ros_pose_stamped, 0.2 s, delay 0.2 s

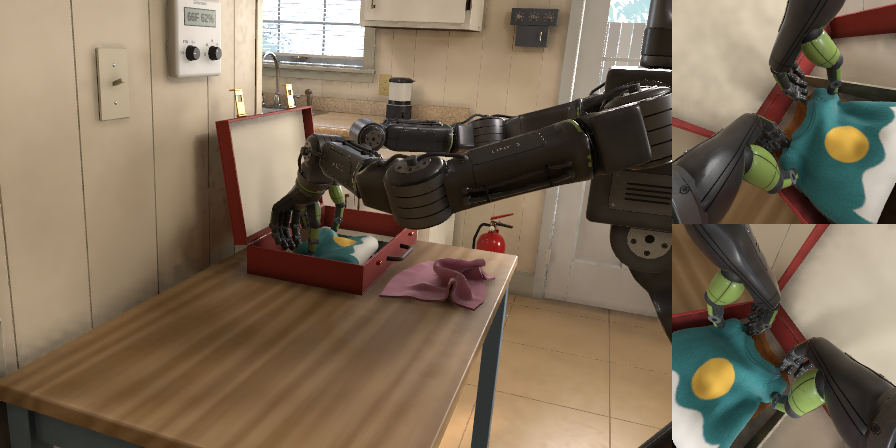R 631 -38 71, -9 4 -100, 88 47 -6, 36, tips 15 22 124, 21 72 126, 4 73 125, -13 73 122, -28 75 110. L 620 81 65, -10 1 -100, -87 48 9, 36, tips 15 -21 124, 21 -72 125, 4 -72 125, -12 -73 122, -27 -75 110. Base. Camera 99 1202 461, 36 -89 -27, -92 -39 4
right_pose: {position: {x: 0.6311, y: -0.0382, z: 0.0710}, orientation: {x: -0.513, y: -0.857, z: 0.006, w: 0.049}}
right_gripper: {position: 0.0355}
right_thumb: {thumb_x: 0.0151, thumb_y: 0.0217, thumb_z: 0.1240}
right_index: {index_x: 0.0208, index_y: 0.0720, index_z: 0.1257}
right_middle: {middle_x: 0.0041, middle_y: 0.0725, middle_z: 0.1251}
right_ring: {ring_x: -0.0127, ring_y: 0.0727, ring_z: 0.1219}
right_little: {little_x: -0.0280, little_y: 0.0752, little_z: 0.1096}
left_pose: {position: {x: 0.6199, y: 0.0815, z: 0.0645}, orientation: {x: 0.510, y: -0.859, z: -0.030, w: 0.039}}
left_gripper: {position: 0.0361}
left_thumb: {thumb_x: 0.0149, thumb_y: -0.0211, thumb_z: 0.1244}
left_index: {index_x: 0.0208, index_y: -0.0721, index_z: 0.1255}
left_middle: {middle_x: 0.0041, middle_y: -0.0724, middle_z: 0.1252}
left_ring: {ring_x: -0.0123, ring_y: -0.0728, ring_z: 0.1217}
left_little: {little_x: -0.0270, little_y: -0.0747, little_z: 0.1096}
base: {forward: 0.0000, left: 0.0000, turn_left: 0.000}

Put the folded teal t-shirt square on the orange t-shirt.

right_pose: {position: {x: 0.6301, y: -0.0379, z: 0.0633}, orientation: {x: -0.512, y: -0.857, z: 0.002, w: 0.051}}
right_thumb: {thumb_x: 0.0153, thumb_y: 0.0217, thumb_z: 0.1240}
right_index: {index_x: 0.0207, index_y: 0.0722, index_z: 0.1257}
right_middle: {middle_x: 0.0040, middle_y: 0.0725, middle_z: 0.1250}
right_ring: {ring_x: -0.0127, ring_y: 0.0735, ring_z: 0.1219}
right_little: {little_x: -0.0280, little_y: 0.0750, little_z: 0.1096}
left_pose: {position: {x: 0.6186, y: 0.0813, z: 0.0561}, orientation: {x: 0.511, y: -0.858, z: -0.029, w: 0.039}}
left_thumb: {thumb_x: 0.0151, thumb_y: -0.0212, thumb_z: 0.1248}
left_index: {index_x: 0.0208, index_y: -0.0713, index_z: 0.1250}
left_middle: {middle_x: 0.0041, middle_y: -0.0723, middle_z: 0.1253}
left_ring: {ring_x: -0.0124, ring_y: -0.0733, ring_z: 0.1217}
left_little: {little_x: -0.0271, little_y: -0.0752, little_z: 0.1096}
base: {forward: 0.0001, left: -0.0001, turn_left: 0.000}
